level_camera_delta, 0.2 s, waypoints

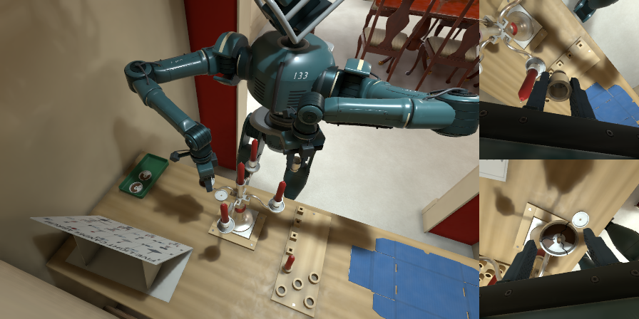R -105 738 524, 4 100 -1, -30 2 95, 70. L 177 599 489, 0 100 -1, 98 0 18, 30. Base. Camera 961, 1 77 64, 100 -1 0

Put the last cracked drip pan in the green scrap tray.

R499507500500500500500 L500500500500500500491 B500500500
